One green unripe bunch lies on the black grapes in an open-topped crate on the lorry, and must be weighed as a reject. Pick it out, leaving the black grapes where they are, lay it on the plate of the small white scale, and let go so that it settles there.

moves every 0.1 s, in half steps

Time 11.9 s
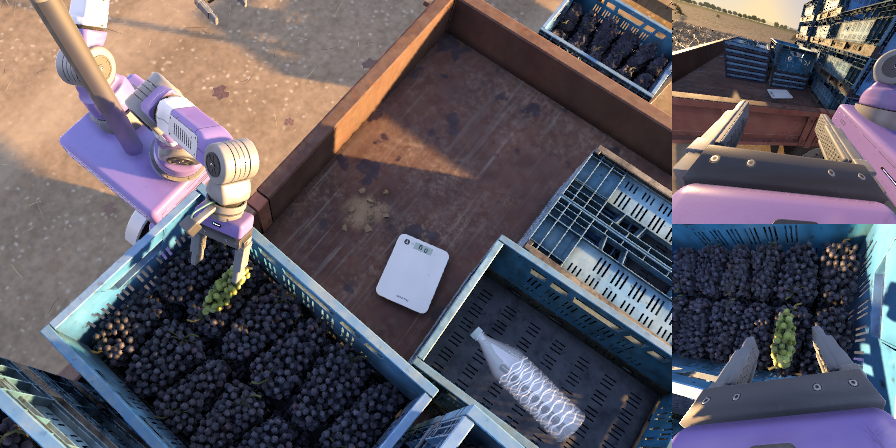C569 R449773332480581445410507543076e415760414 L430856553565511425425496434094e354796560

R503536483510520496500
R501526490507514496500
R499514496
R499504499500502500500
hold
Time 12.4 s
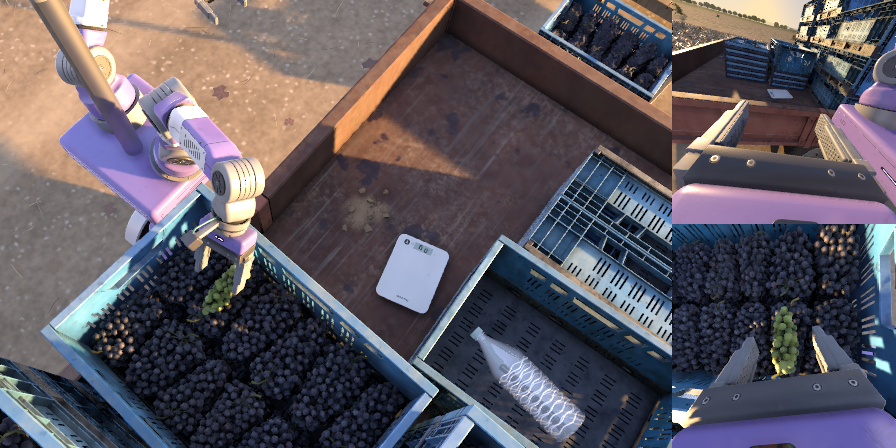C569 R449778330477584451415507551076e422761413 L430856553565511425425496434094e354796560

hold
R497522492
R494544483499500501500
R493552479496498501500
R494550480496498501500e486496506
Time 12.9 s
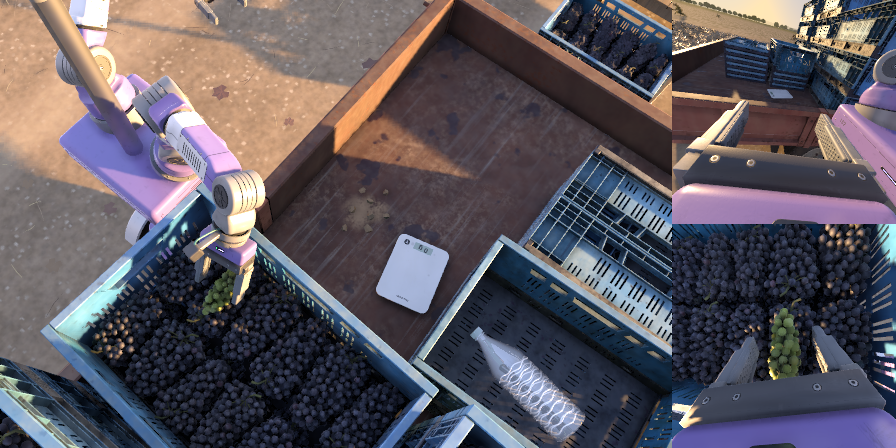C569 R448785327477583449414507551076e419760413 L430856553565511425425496434094e354796560

R496540485
R498530490499500501490
R500520494
R499510496
R497504497
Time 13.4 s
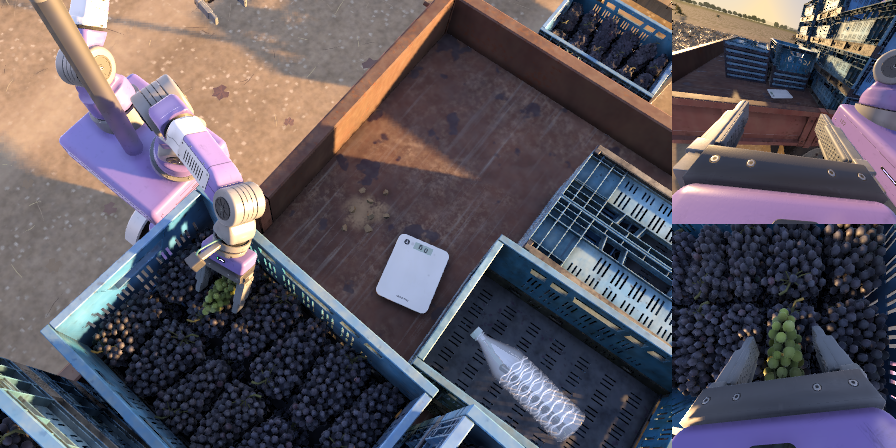C569 R447793324476582448414507551072e418760413 L430856553565511425425496434094e354796560

hold
R500500500
hold
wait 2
R500500500499500501497
hold
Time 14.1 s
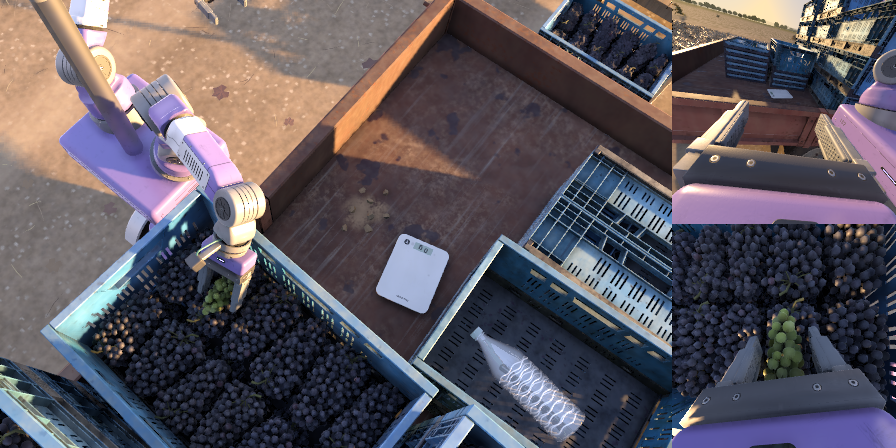C569 R447793324476582448414507551066e418760413 L430856553565511425425496434094e354796560

hold
R500500500
R500500500500500500497
hold
R500500500500500500497
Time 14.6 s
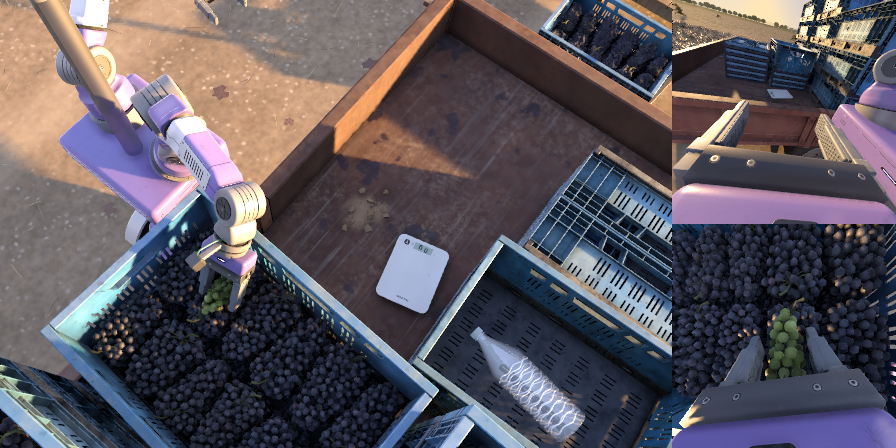C569 R447793324476582448414507551060e418760414 L430856553565511425425496434094e354796560

hold
R500500500500500500497
hold
R500500500500500500497
hold
R500500500500498500497
hold
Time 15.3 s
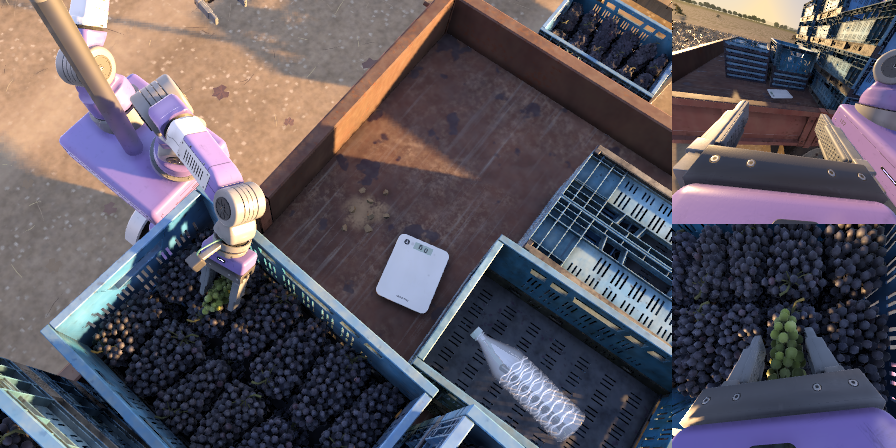C569 R447793324476582448414507550056e418760414 L430856553565511425425496434094e354796560

hold
R500496500
R500492503499500499497
R499480507
R496466513
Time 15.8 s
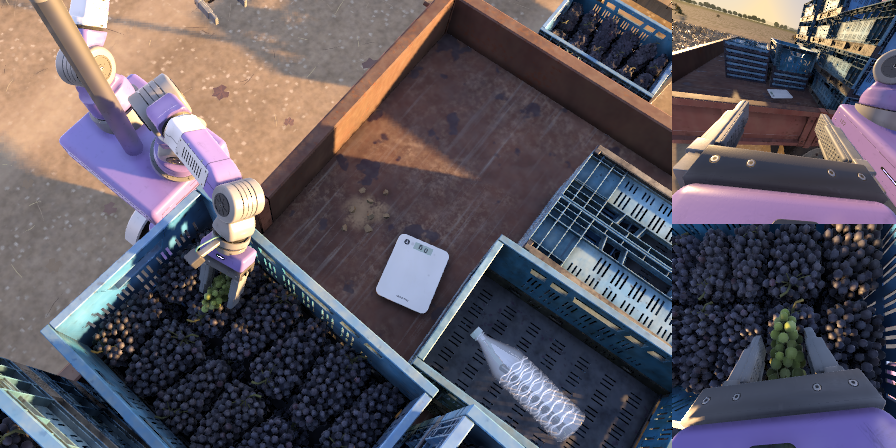C569 R447790325477582447414508550055e417760414 L430856553565511425425496434094e354796560

R489446520497498500500
R483430529497496500500
R478420537496496501500
R478422540497494503500
R482430541497496503500
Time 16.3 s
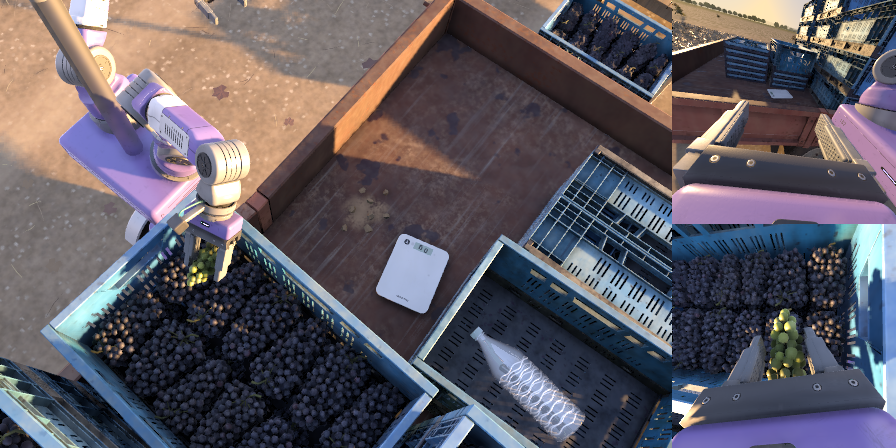C569 R442771334478580444412508546055e411759416 L430856553565511425425496434094e354796560

R485442538496496501500
R491456533
R493466524
R496482513
hold
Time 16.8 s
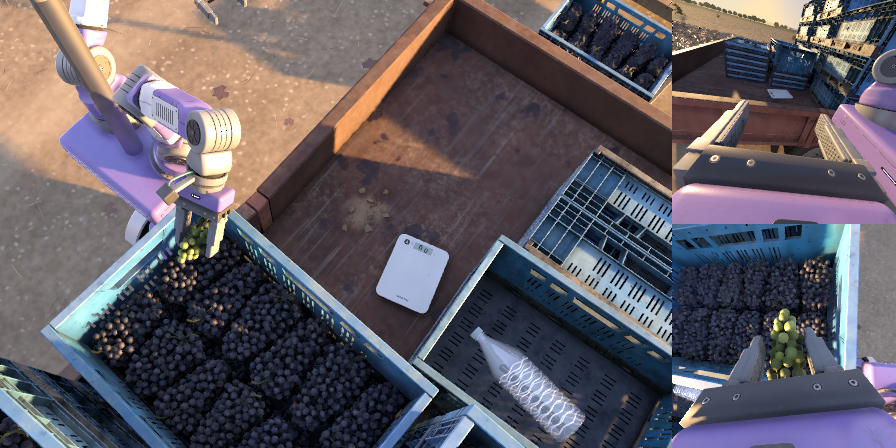C569 R440762340479579442411509545055e409759417 L430856553565511425425496434094e354796560

hold
hold
R528488514499490501500
R558474529499478501500
R584472543499470501500
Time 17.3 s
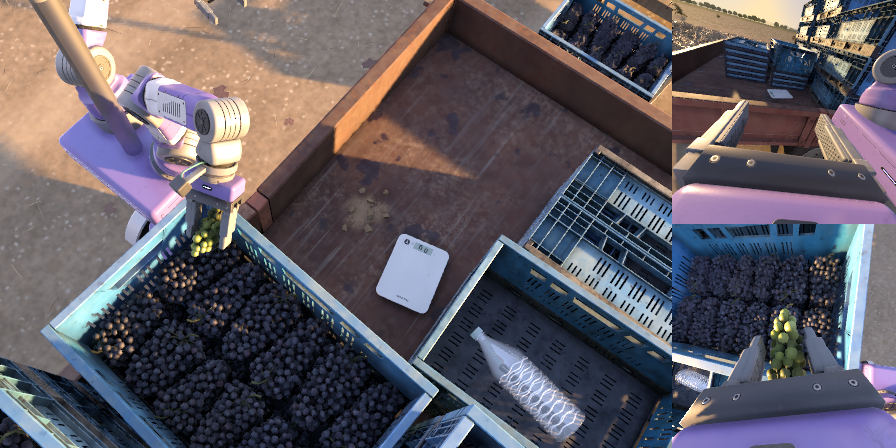C569 R446759343482578440408508538055e412759417 L430856553565511425425496434094e354796560

R595476548500466500500
R600490552500464500500
R601506551499464501500
R598524548497464500500e506498508
R595540545500464500500e496498507
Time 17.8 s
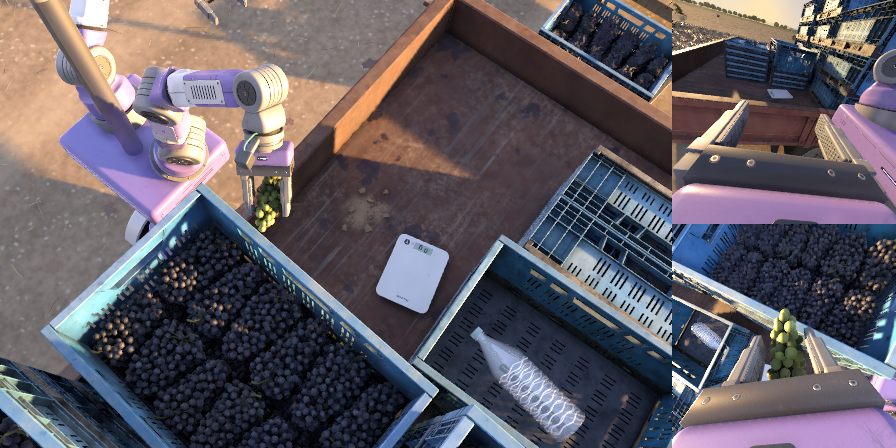C569 R475760357504577437400508503055e418759418 L430856553565511425425496434094e354796560

R588556541500466500500
R584568537500468500500 L500500500
R577578533500470500500
R573584529501470499500
R565588525501472499500
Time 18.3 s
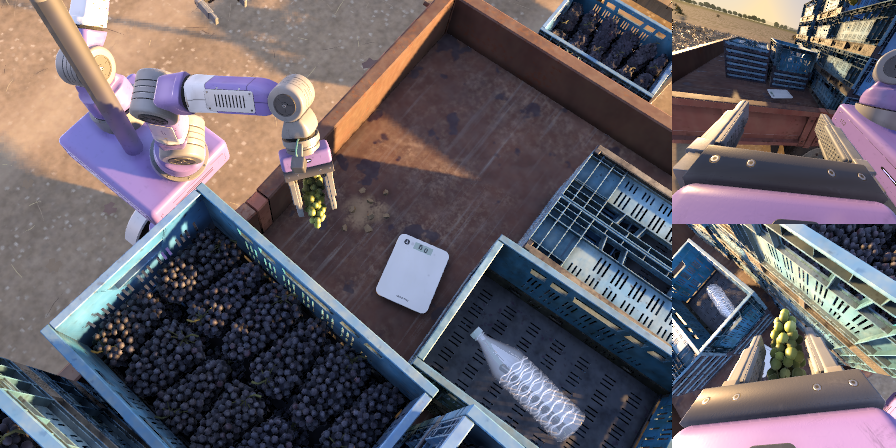C569 R497780366522577440404507474055e415759417 L430856553565511425425496434094e354796560

R560590522500474500500
R557594522500474500500
R554596519500476500500
R553598518501476499500
R550598515501478499500
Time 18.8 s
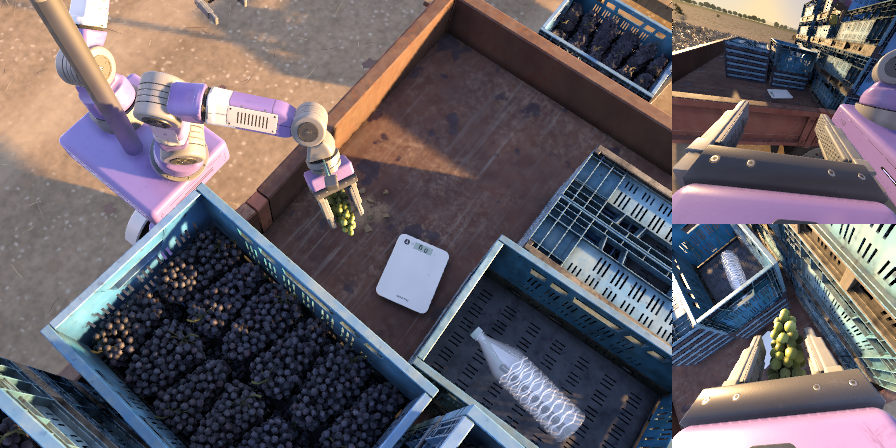C569 R512806372535577447412507453055e417759416 L430856553565511425425496434094e354796560

R547600515500478500500
R545600513500478500500
R545600513500478500500
R544600512500480500500
R544602512500480500500
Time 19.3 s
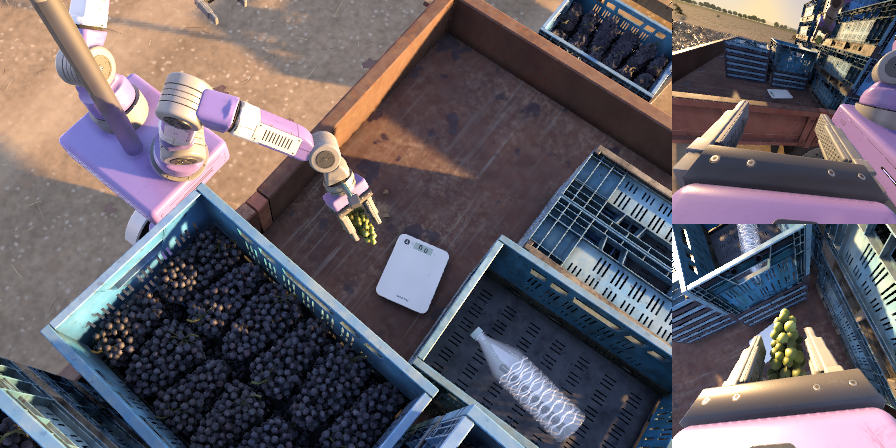C569 R524830375544577454422507438055e428761416 L430856553565511425425496434094e354796560

R543602511500480500500
R541602509500480500500
R541602509500480500500
R541602506500480500500
R543602508500480500500
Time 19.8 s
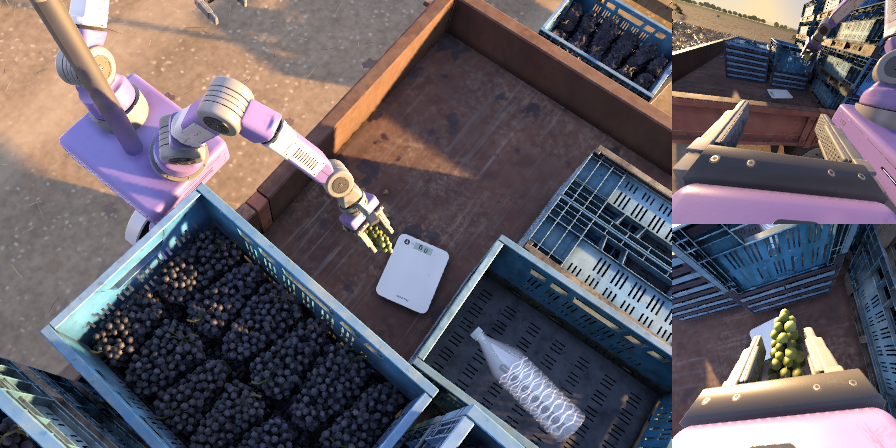C569 R535858378551578464435507424055e448768419 L430856553565511425425496434094e354796560

R543602505499480499500
R541604506500480500500
R543602508500480500500e594576552
R541600504499480499500e593588554
R543598508499478499500e580594538
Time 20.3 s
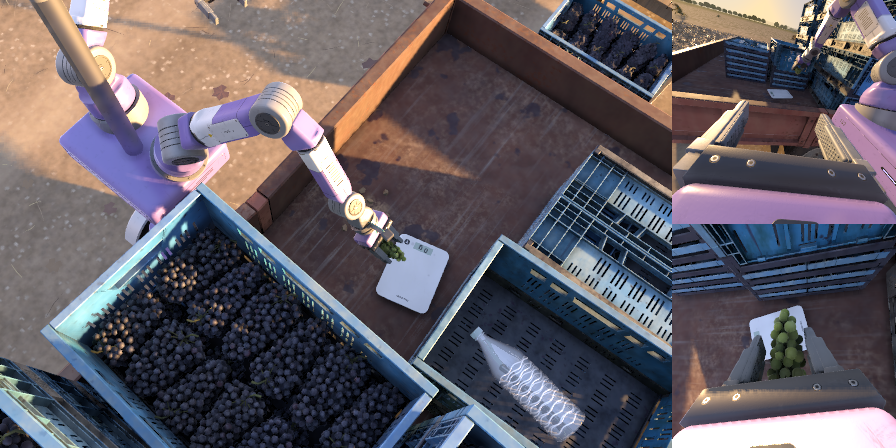C569 R547889381558578475452507412055e472786428 L430856553565511425425496434094e354796560

R541600501499480499500
R542602499500480500500
R541600498500480500500
R535592498499482499500
R530580498499486499500
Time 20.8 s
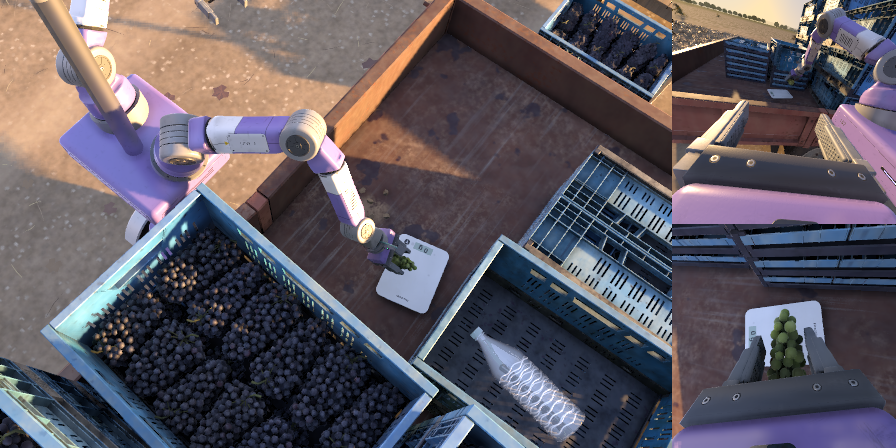C569 R557915382561578486469508405055e486812428 L430856553565511425425496434094e354796560

R524560498499490499500
R515540496499492499500
R508520497
R503506500500498500500
hold
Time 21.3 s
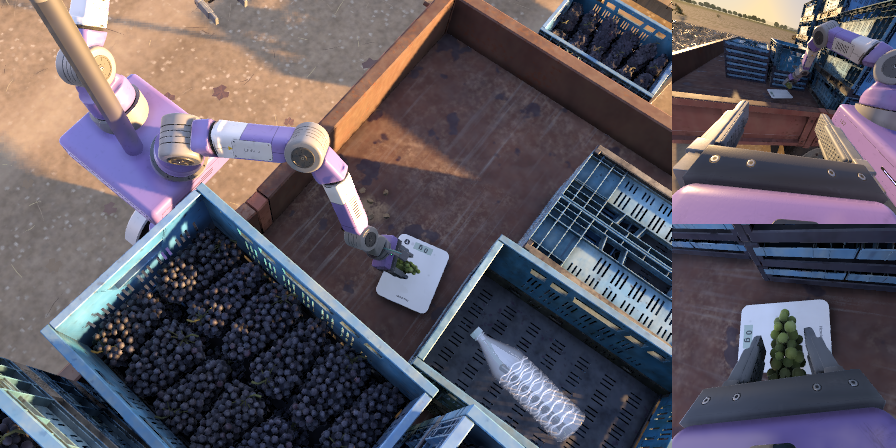C569 R560923382562578489473508404055e488823425 L430856553565511425425496434094e354796560

hold
hold
hold
R523524497
R545548494
R552568492499498501500
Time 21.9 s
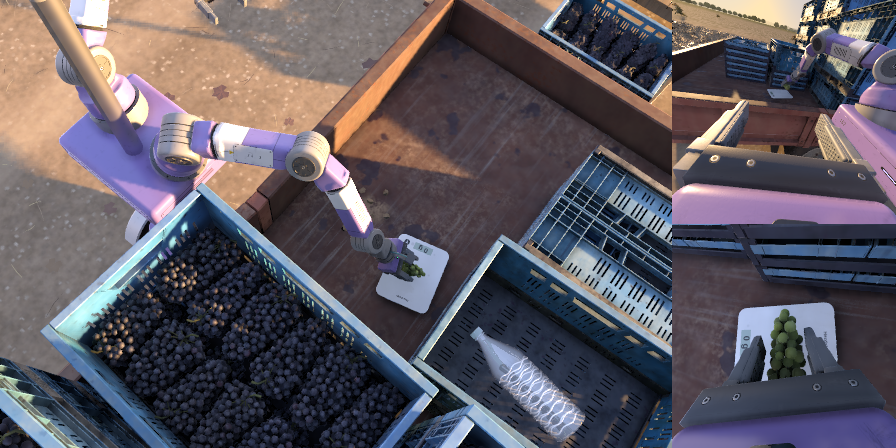C569 R566930381562578489474507404055e489830423 L430856553565511425425496434094e354797560

R552568492
R535562495
R518548498
R508536500
R503526500
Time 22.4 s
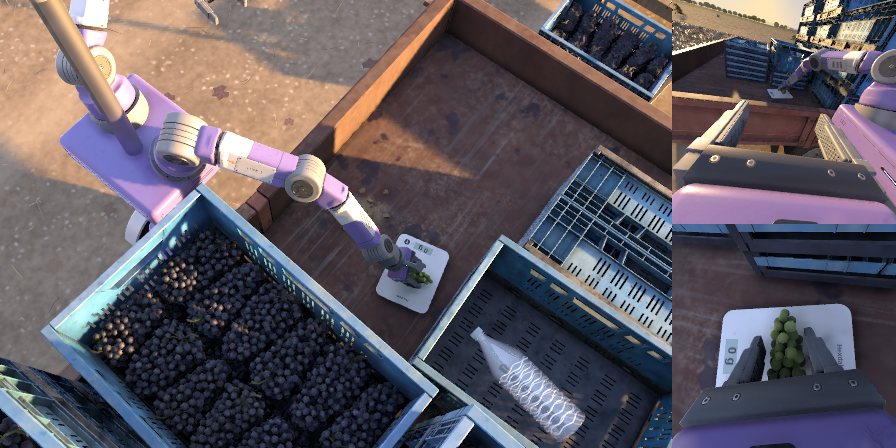C569 R573943380562578489474507404055e487851418 L430856553565511425425496434094e354796560

hold
hold
R501498499
R500500500
R500502500500500500523
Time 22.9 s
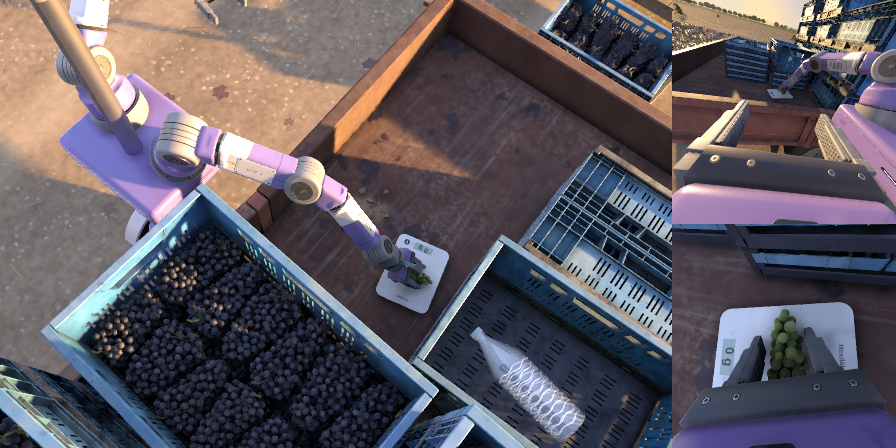C569 R573945380562578489474507404055e486853417 L430856553565511425425496434094e354797560

R500500500501498499500
R499496501501498499539
R490478502e509466508
R479456505e514430514
R465432505e514398520
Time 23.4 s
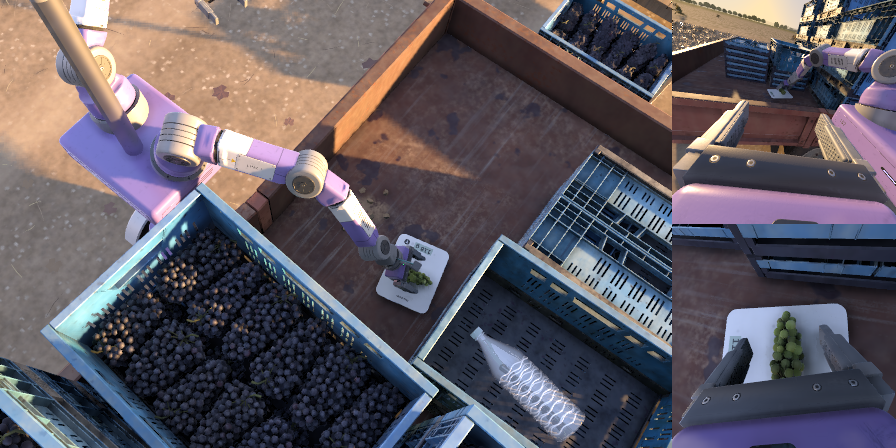C569 R570938380563577490475508403094e488846418 L430856553565511425425496434094e354797560

R455418509e507386524
R453412508e499390524
R456416508e492402523
R462432505
R472446503
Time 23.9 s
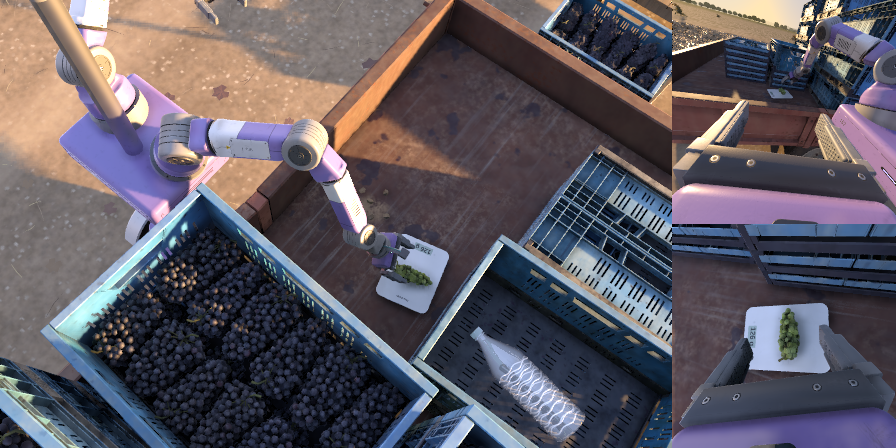C569 R559917382563577490475508403094e487818424 L430856553565511425425496434094e354797560

R483472503
hold
hold
hold
R500500500
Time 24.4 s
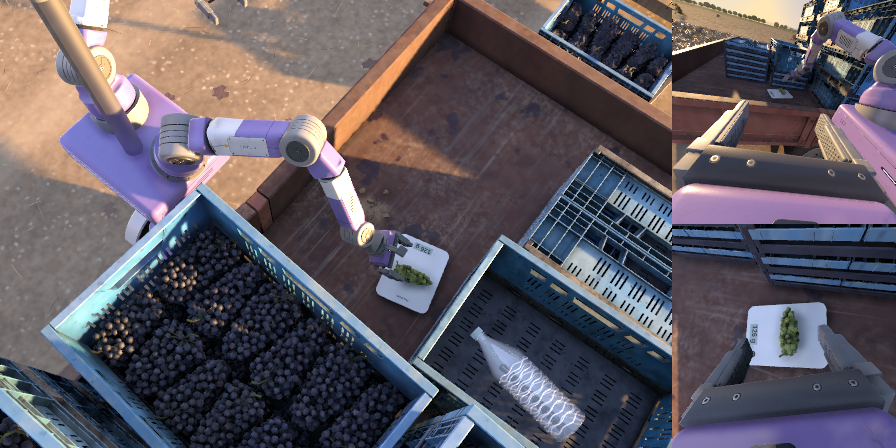C569 R558915382563577490475508403094e486814425 L430856553565511425425496434094e354797560

hold
hold
hold
hold
hold
